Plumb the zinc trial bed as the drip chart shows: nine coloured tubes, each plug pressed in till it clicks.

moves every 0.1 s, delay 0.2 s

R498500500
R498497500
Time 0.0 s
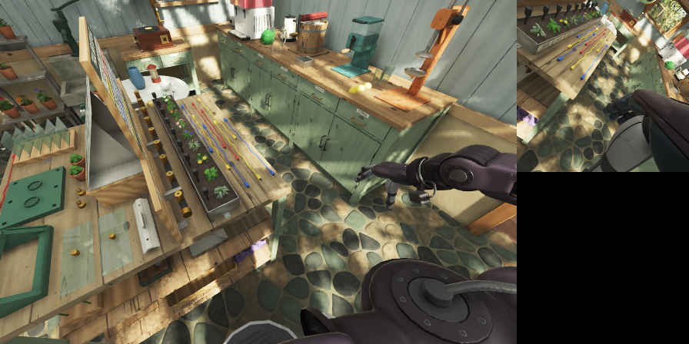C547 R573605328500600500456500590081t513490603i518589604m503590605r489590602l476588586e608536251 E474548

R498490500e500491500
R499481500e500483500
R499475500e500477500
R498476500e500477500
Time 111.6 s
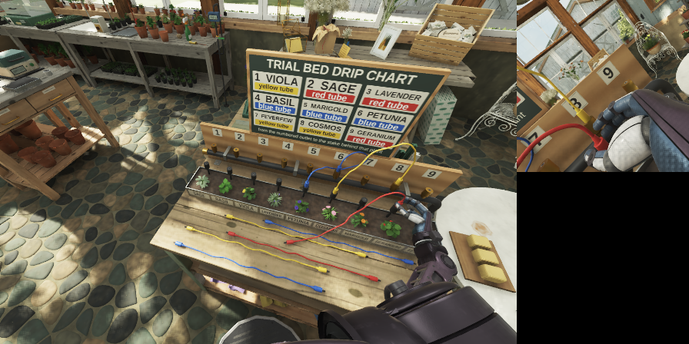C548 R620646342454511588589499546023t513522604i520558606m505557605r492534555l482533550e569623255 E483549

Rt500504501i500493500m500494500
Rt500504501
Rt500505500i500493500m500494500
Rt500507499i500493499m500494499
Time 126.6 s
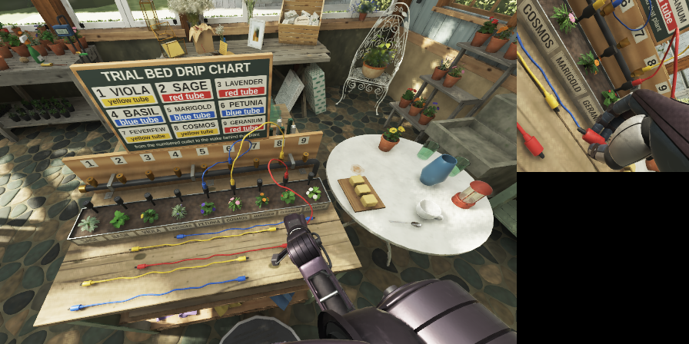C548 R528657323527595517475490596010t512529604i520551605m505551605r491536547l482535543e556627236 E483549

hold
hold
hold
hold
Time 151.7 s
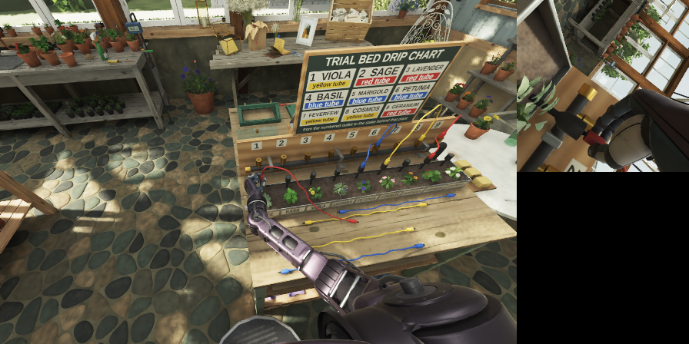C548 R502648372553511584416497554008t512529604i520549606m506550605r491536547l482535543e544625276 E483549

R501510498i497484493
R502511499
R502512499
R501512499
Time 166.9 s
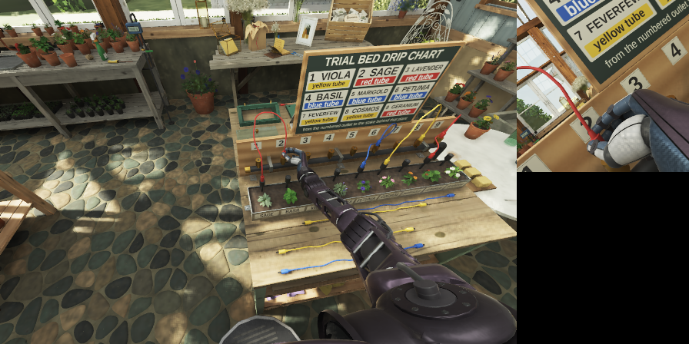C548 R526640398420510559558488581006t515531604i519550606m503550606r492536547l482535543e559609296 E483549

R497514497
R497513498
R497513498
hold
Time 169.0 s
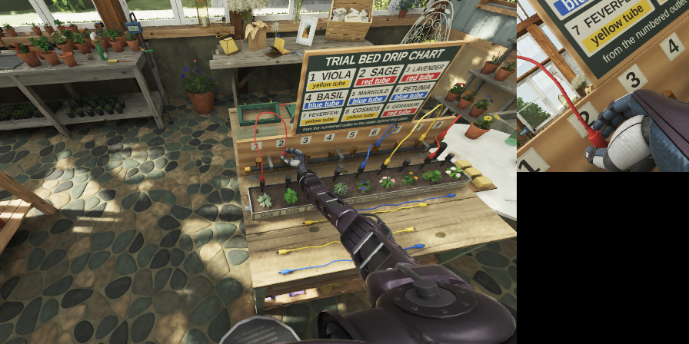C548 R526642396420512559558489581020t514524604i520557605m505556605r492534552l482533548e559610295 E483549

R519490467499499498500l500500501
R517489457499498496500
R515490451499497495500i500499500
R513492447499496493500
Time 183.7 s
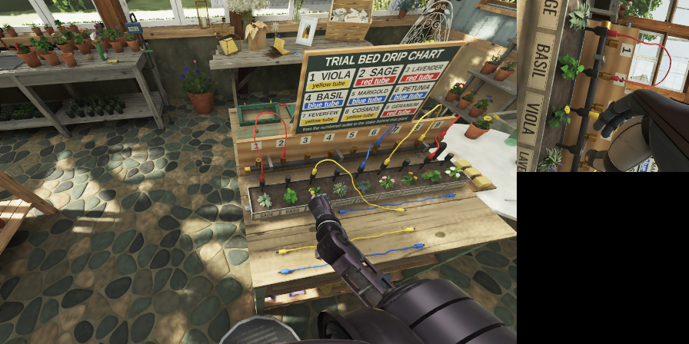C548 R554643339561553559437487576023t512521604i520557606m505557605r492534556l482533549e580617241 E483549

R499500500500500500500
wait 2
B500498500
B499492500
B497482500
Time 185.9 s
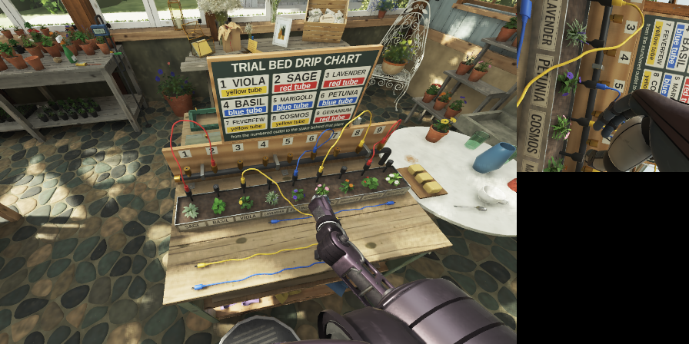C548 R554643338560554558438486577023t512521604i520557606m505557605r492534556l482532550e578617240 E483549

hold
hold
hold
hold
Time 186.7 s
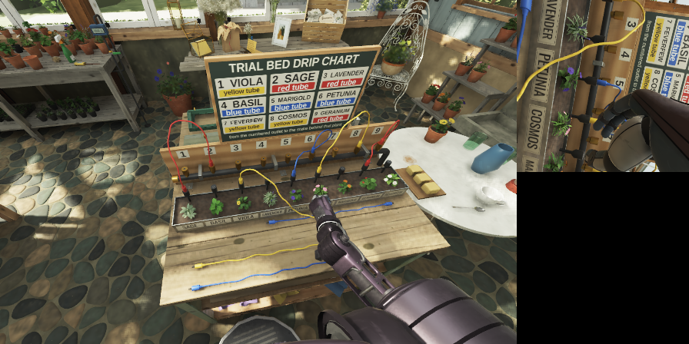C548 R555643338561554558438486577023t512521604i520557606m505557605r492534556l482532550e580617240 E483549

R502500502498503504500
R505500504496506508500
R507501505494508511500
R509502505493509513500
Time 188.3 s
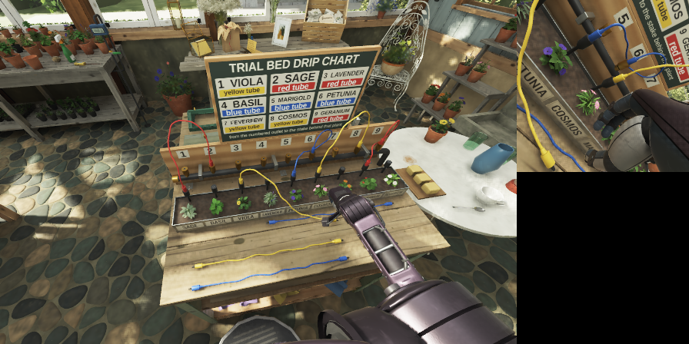C548 R567652344527595512487491599023t512521604i520557606m505557605r492534556l482532550e581616252 E483549

R507525504495508510500
R504524502497505507500
R501520501
R500512500499500501500
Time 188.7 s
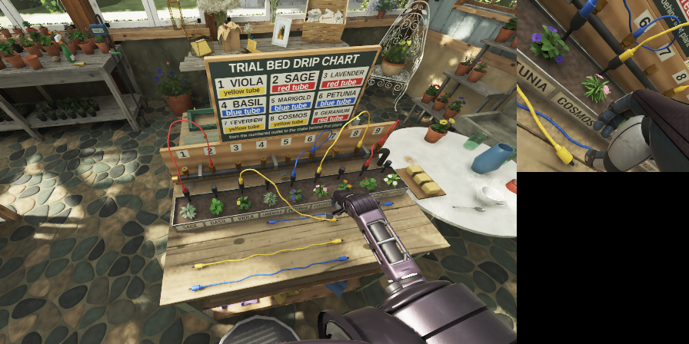C548 R570661345512599501500499600023t512521604i520557606m505557605r492534556l482532550e580617256 E483549

hold
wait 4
R500499500
hold
hold
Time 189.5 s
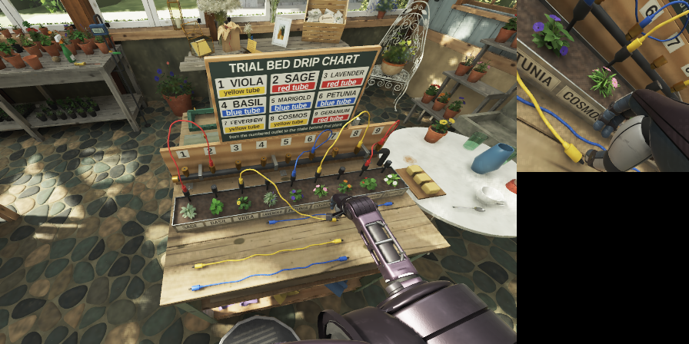C548 R571666345510599500500500600023t512521604i520557606m505557605r492534556l482532550e578618256 E483549

hold
R497509500500503499500t500502499i500497499m500498499
R496518500500506499500t501508499i500495499m500496499r500500498l500501499
R496525499500506499500t500502500i500498500m500499500r500499500
R498525499501504499500t501506499i499497499m500497499r500500499
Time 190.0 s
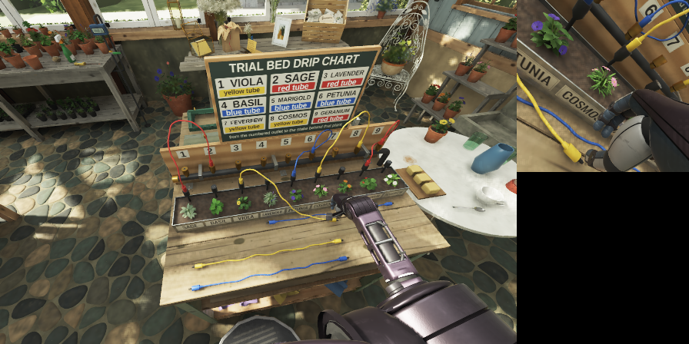C548 R571667346510599500501500600022t512522604i520556605m505556605r492534556l482532550e578618257 E483549

R500523499501502499500t500499500i500499500m500499500r500500501l501500501
R501518500t500498501i500501501m500500501
R501513500500501499500i501502501
R500509500m500501500
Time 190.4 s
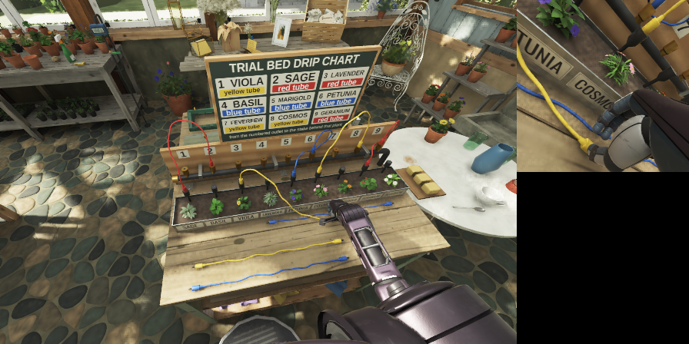C548 R570676345511599499508500600013t513527603i519552605m505553604r492534555l482533550e572621257 E483549

R499505499
hold
R499501499
Rt500505500i500494500m500496500
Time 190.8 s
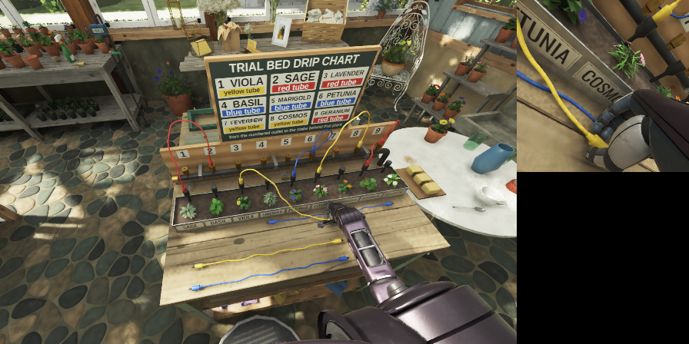C548 R571680346512599499509499600017t513524605i520554605m505554605r492534556l482533550e570622257 E483549

hold
Rt500505500i500493500m500496500
Rt500501500i499493499m501500500
Rt500505498i499496498m500498499r500500499
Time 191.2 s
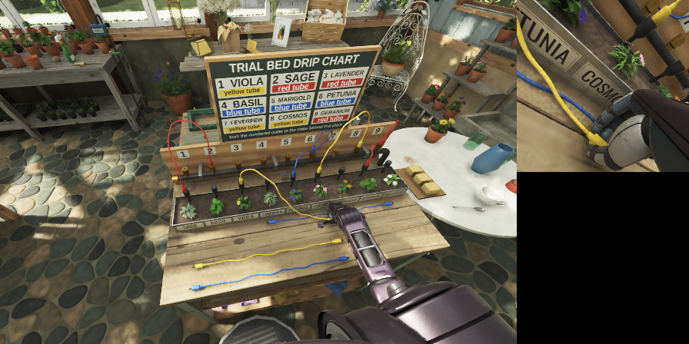C548 R571680346512599500509499600012t513527605i520551606m505552605r492534556l482533550e570622257 E483549

Rt501512496i498494497m500495498r500500498l500500498
Rt502518494i498492497m499493497r500500497
Rt502517494l500500498
Rm500493497r500500498l500500498
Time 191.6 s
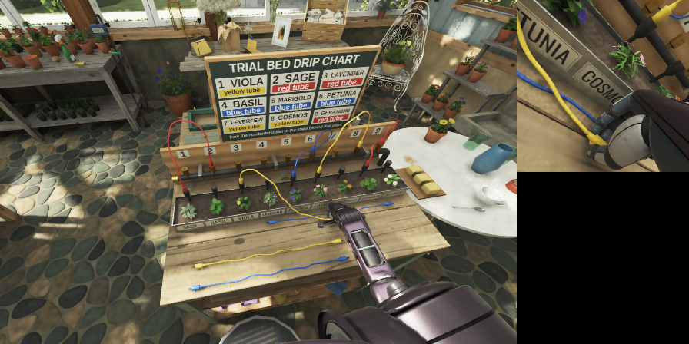C548 R571680346512599500509499600009t513528604i520549605m505551605r492534555l482533550e570622257 E483549

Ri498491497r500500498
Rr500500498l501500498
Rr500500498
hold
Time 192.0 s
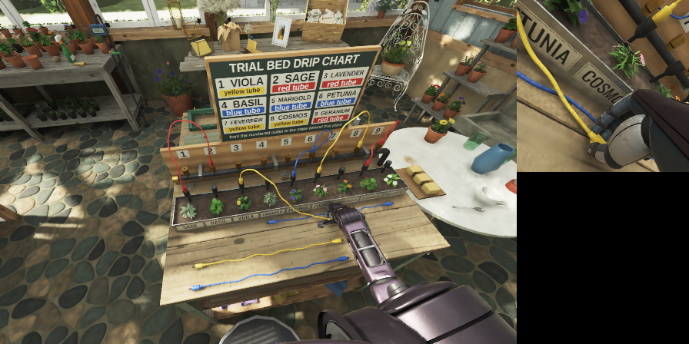C548 R571680346512599500509499600008t513530604i520549606m506551605r492534552l482533547e571622257 E483549

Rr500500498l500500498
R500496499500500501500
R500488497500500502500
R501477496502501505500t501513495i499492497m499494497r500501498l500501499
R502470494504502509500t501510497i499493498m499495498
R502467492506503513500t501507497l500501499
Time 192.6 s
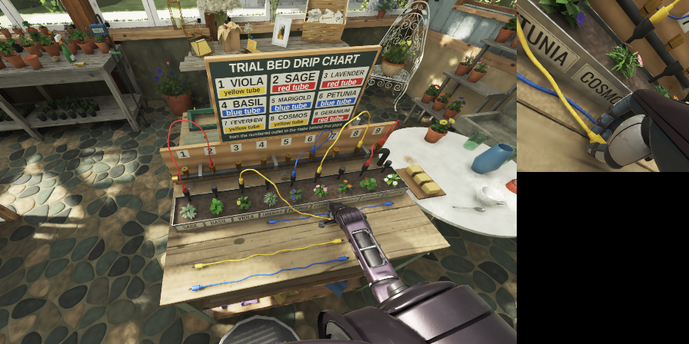C548 R571679345511599500509499600008t513530604i520549606m506551605r492534549l482533544e572622256 E483549

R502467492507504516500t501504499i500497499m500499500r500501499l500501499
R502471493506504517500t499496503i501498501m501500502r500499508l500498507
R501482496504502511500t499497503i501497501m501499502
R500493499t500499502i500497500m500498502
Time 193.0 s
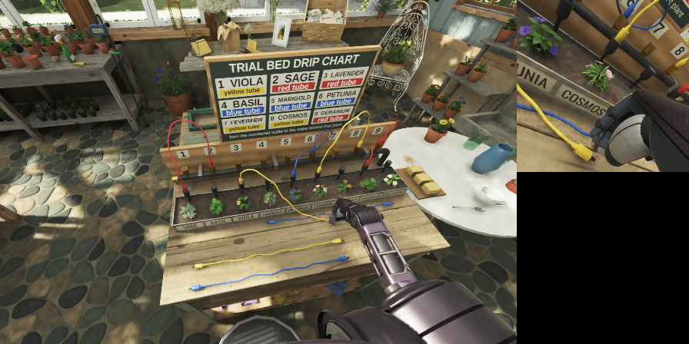C548 R571666343495600507513494599000t513537602i519545605m505546603r492535547l482535543e577619250 E483549

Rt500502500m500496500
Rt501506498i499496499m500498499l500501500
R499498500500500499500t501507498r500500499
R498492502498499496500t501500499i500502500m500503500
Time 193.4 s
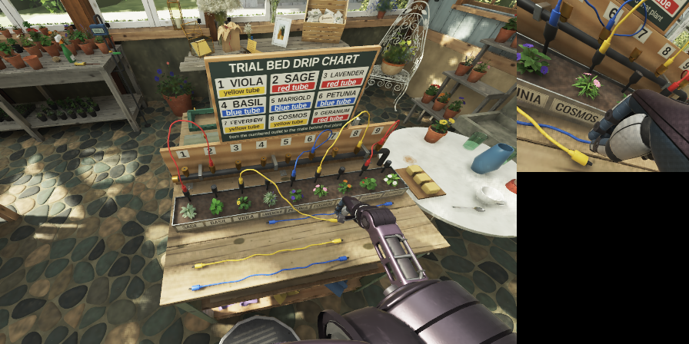C548 R572662342485598511516492598000t512535605i520542605m505544605r492533555l482532550e580617247 E483549

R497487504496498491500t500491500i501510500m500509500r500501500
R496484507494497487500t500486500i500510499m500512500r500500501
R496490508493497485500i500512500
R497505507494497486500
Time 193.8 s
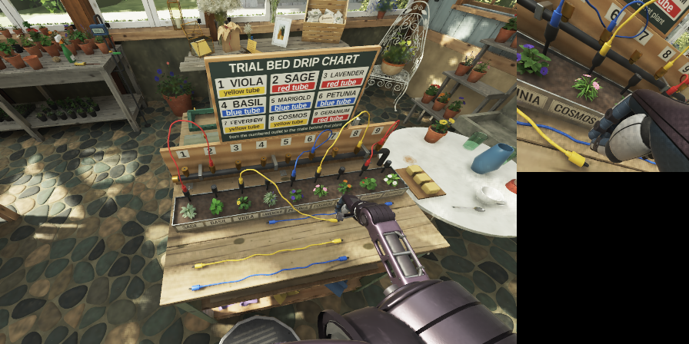C548 R571659343490599508514493599000t513534604i520545606m506547605r492534555l482533550e580617249 E483549

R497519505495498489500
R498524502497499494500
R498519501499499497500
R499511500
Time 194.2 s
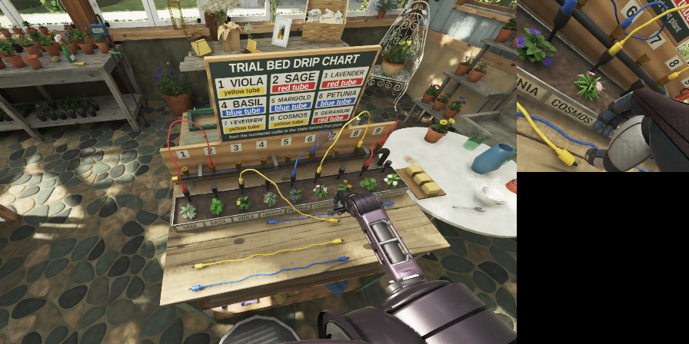C548 R571660345508600500510499600021t513522604i520556605m506557605r492533556l482533550e579617256 E483549

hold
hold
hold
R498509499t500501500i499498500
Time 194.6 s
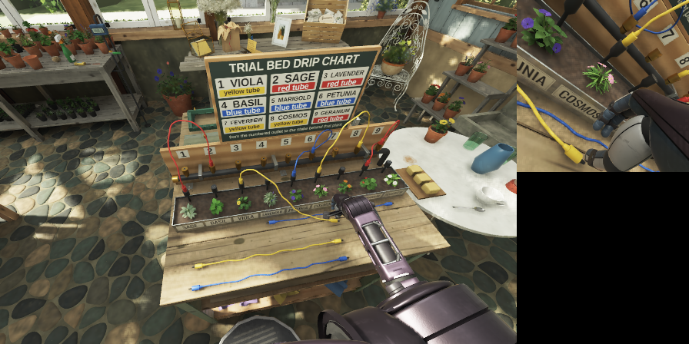C548 R571666345511599499509500600022t513522604i520557606m506557605r492533556l482533550e577618257 E483549

R498519498t500505499i499496499m500498499r500500499
R498526498t500502500i500498499m500498500r499500500
R500526499t500504499i500497499r500500499
R501522499t501509498i500496499m499496499r500500498l501500498
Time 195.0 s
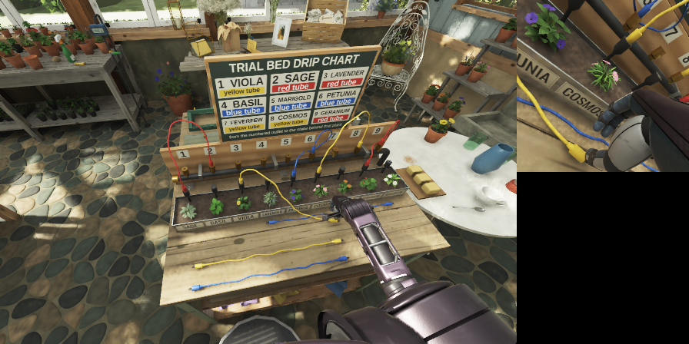C548 R571669345511599499509500600019t513523604i520555605m506556605r492533556l482533550e576619256 E483549

R501517499t500501500i500501500m500499500r500501500l501500500
R500512499t500505499i500498500m500497499r500501499l500500499
R500509500t499494502i500503501m500502501r500500501l500500501
R499505500
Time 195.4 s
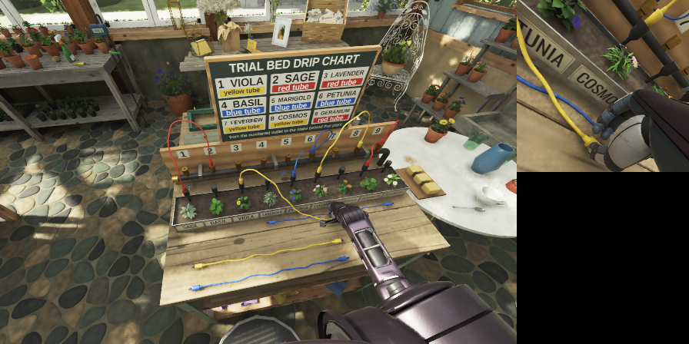C548 R571678344511599499509500600010t513530603i520552604m505553604r492534554l482533549e574621257 E483549

hold
hold
Rt500505500i500497501m500495500
hold
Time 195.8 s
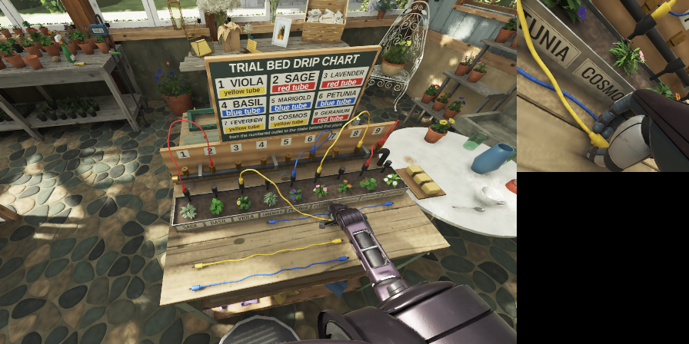C548 R572681345511599499509500600016t512525604i519553605m505555605r492534555l482533550e573621257 E483549

Rt500506500i500496500m500495500
Rt500501500i500493500m500500499
Rm500500499
Rt501505499i500498499m500497499
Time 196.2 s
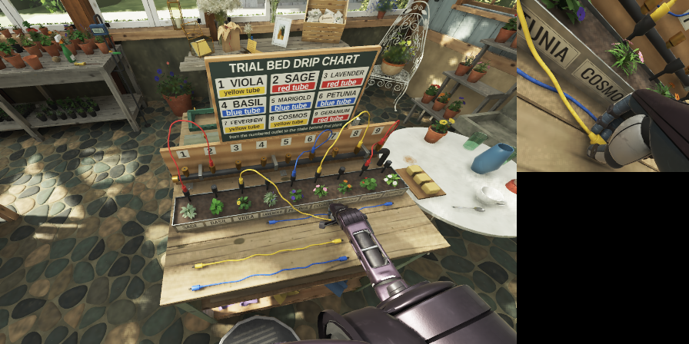C548 R572680345511599499509500600010t512528605i520551606m505551606r492534555l482533550e573621257 E483549

Rt501513496i499496497m500494498r500500499l500500499
Rt502518494i499493497m500492498r500500497l500500498
Rt502519493i499492497m499492497
Rr500500498l501500498
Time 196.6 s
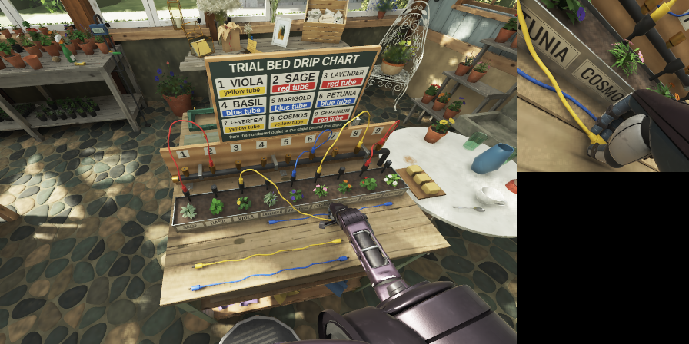C548 R572680345511599499509500600008t512529605i520549605m505551605r492534555l482533549e573621257 E483549

Rm499491496r500500498l501500498
Ri498492497r500500498
hold
Rr500500498l500500498
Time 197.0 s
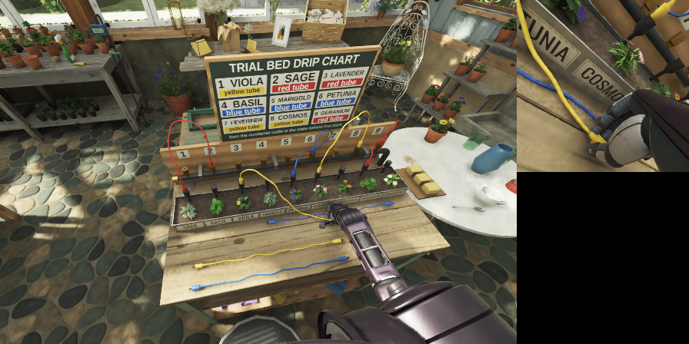C548 R572680345511599499509500600007t512530605i520549605m505551605r492534551l483533547e573621257 E483549

R500496499500501501500
R500488498501501502500
R501477497503502505500r500501498l500501498
R501469494505503510500
R502466493506504514500
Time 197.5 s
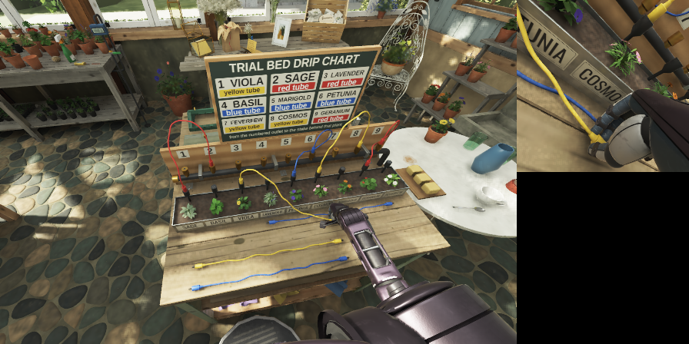C548 R572679344510600499509500600007t512530605i520549605m505551605r492533549l482533545e573621256 E483549

R502468493507505516500
R502471495508505516500r499501499l500501500
R501475496508505515500
R501480498507504513500
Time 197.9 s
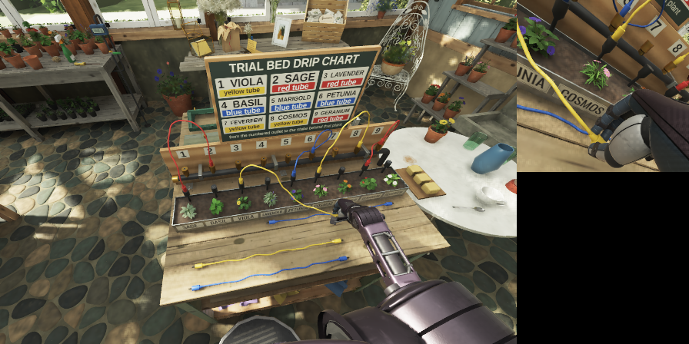C548 R572666342493600507515494599007t512530605i520549605m505551605r492534548l482534543e579618250 E483549

R500486498505504510500
R500491499503503507500
hold
hold
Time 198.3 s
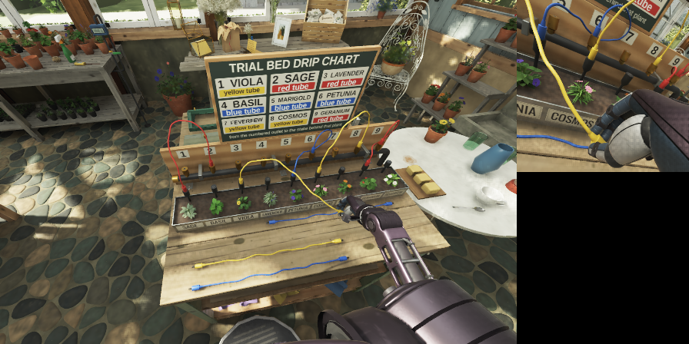C548 R572658341476596518523488597007t512530605i520549605m505551605r491535547l482535543e581616244 E483549

hold
hold
hold
hold
R498500500
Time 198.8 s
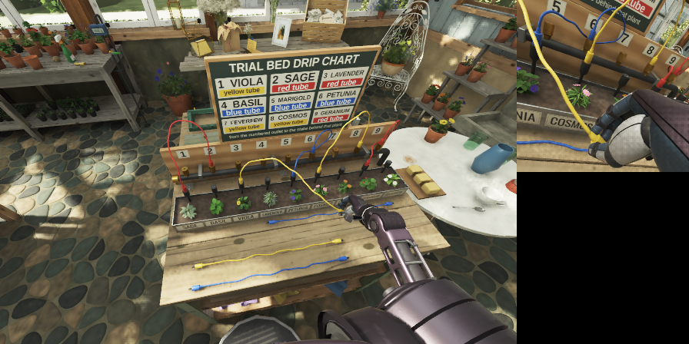C548 R572657341474595519525488596007t512530605i520549605m505551605r491535547l482535543e581616244 E483549

hold
hold
R499500500
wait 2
B501505500
B502515500
B503526500
B504536499
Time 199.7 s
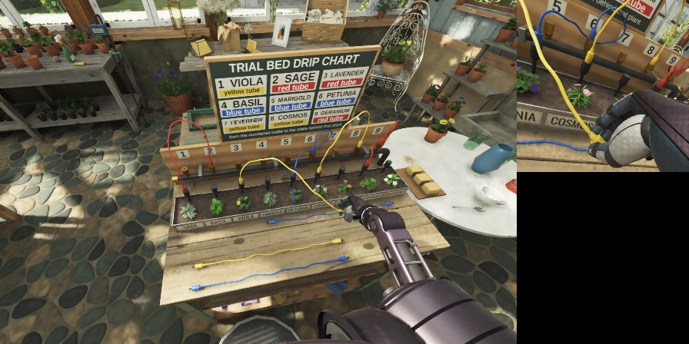C548 R572657341474595519525488596007t512530605i520549605m505551605r491535547l482535543e581616244 E483549

B505545499
B507554499
B508560500
R499500501 B508565499
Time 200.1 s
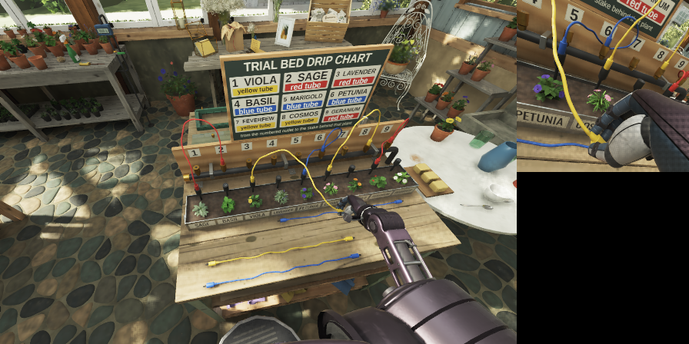C548 R571657341474595519525488596007t512530605i520549605m505551605r491535547l482535543e580616243 E483549

B508568499
B508570499
B508569500
B508568499
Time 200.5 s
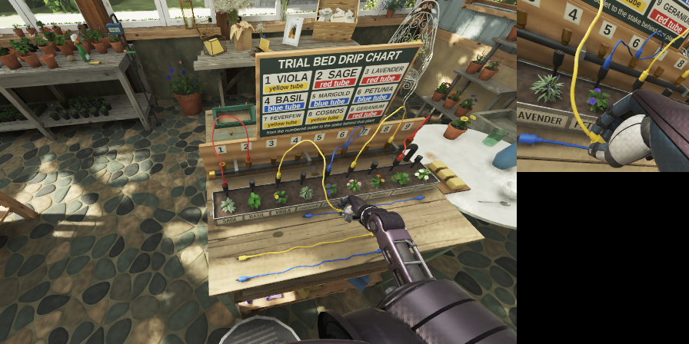C548 R572657341474595519525488596007t512530605i520549605m505551605r491535547l482535543e581616243 E483549

B508564499
B508558499
B507550500
B505542500
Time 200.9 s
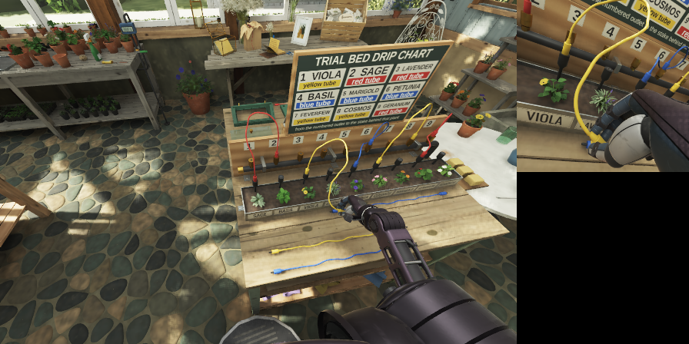C548 R572657341474595519525488596007t512530605i520549605m505551605r491535547l482535543e582616244 E483549

B503532500
B502523499
B502512500
hold
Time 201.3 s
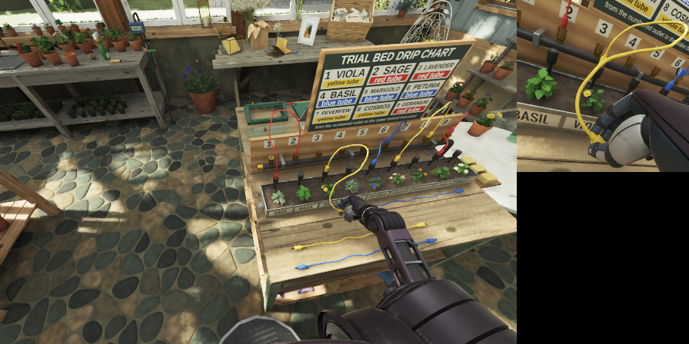C548 R573657341474595519525488596007t512530605i520549605m505551605r491535547l482535543e583616244 E483549

hold
hold
hold
hold
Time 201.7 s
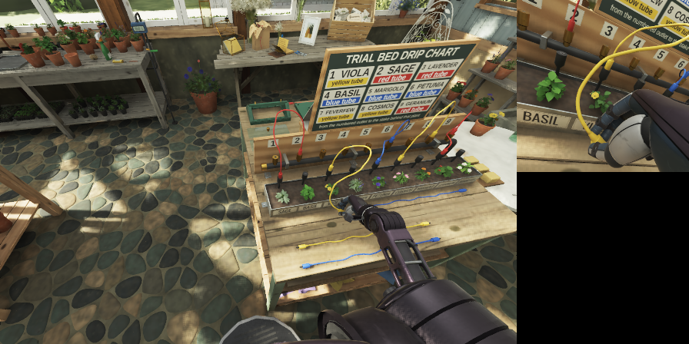C548 R572657341474595519525488596007t512530605i520549605m505551605r491535547l482535543e581616244 E483549

hold
hold
hold
hold
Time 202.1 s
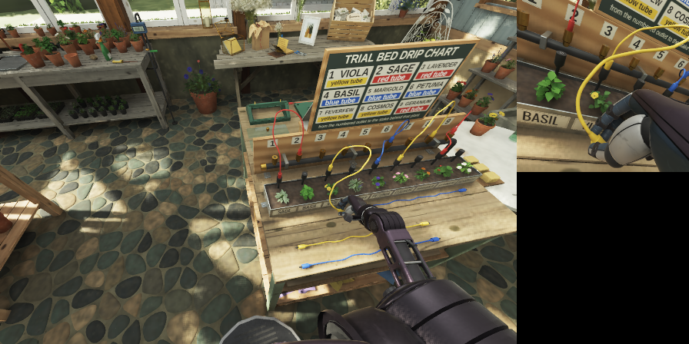C548 R572657341474595519525488596007t512530605i520549605m505551605r491535547l482535543e581616244 E483549

hold
R498499500
R496497500501501502500
R493495499502501503500
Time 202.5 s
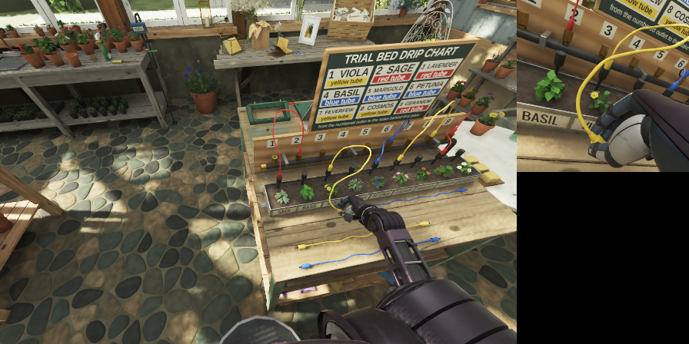C548 R572657341474595519525488596007t512530605i520549605m505551605r491535547l482535543e581616244 E483549

R490494499502501504500
R488492499503502506500
R482488499505503510500
R475483499507504513500
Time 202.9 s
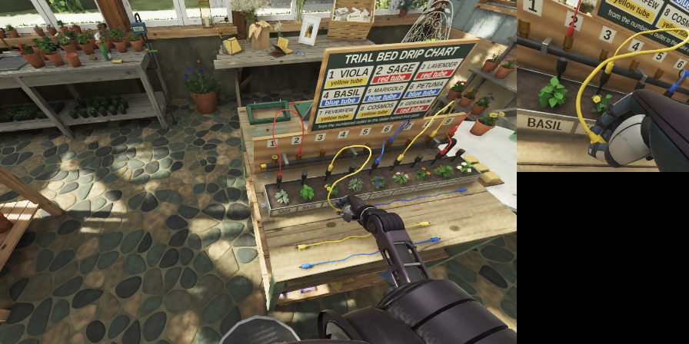C548 R569655341470593521526487596007t512530605i520549605m505551605r491535547l482535543e580617243 E483549

R470480501508505515500
R469479503508506517500
R469480506509506517500
R470481508509506517500
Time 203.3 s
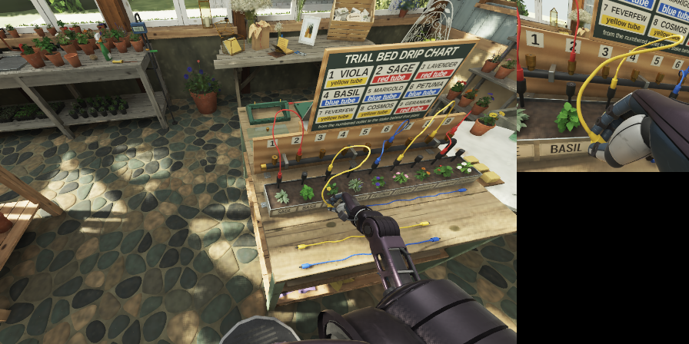C548 R560648342455584532535483592007t512530605i520549605m505551605r491535547l482535543e574620240 E483549

R471482511509505517500
R473483514509505518500
R474484519509506518500e480508511
R475485524509506517500e487506515
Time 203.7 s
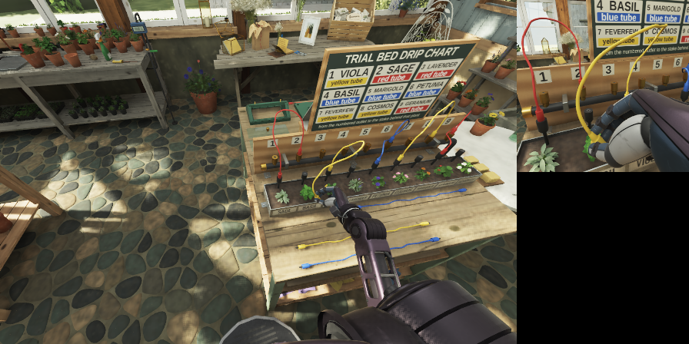C548 R548640346441566545546482587007t512530605i520549605m505551605r491535547l482535543e564625239 E483549

R477487529509506517500e488505521
R479489535509506517500e487504527
R479490542509506517500e484503535
R478492547508505516500
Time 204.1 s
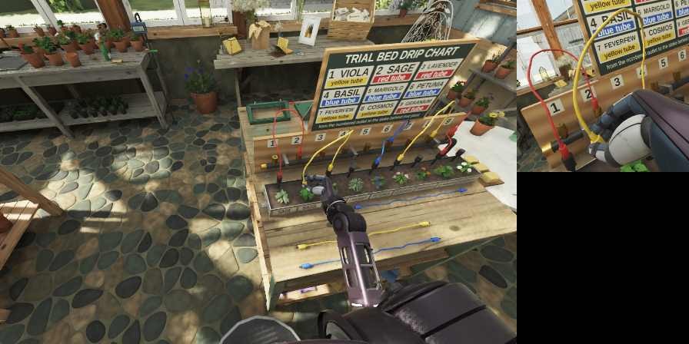C548 R538634356431544558557485580007t512530605i520549605m505551605r491535547l482535543e557628245 E483549

R477495550507505514500
R476498550507504512500
R474502547505503509500
R475505543503503506500
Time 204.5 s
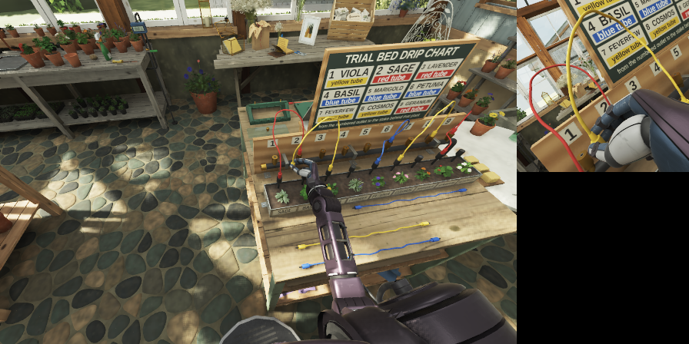C548 R530630375428522566565489575007t512530605i520549605m505551605r491535547l482535543e549629260 E483549

R475508537501502503500
R477511530500501501500
R484512520
R491511511500500500500
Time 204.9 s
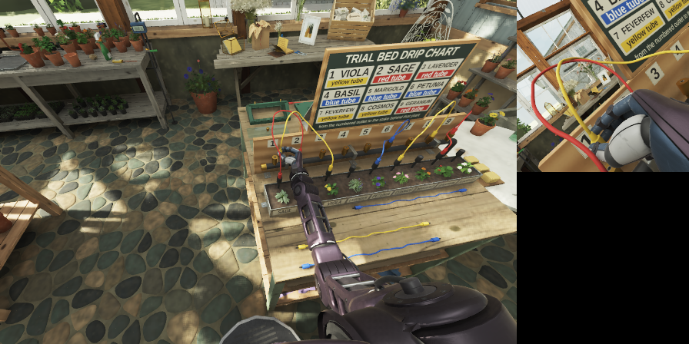C548 R520632392429514569568492573007t512530605i520549605m505551605r491535547l482535543e543625277 E483549

R497507504
hold
hold
hold
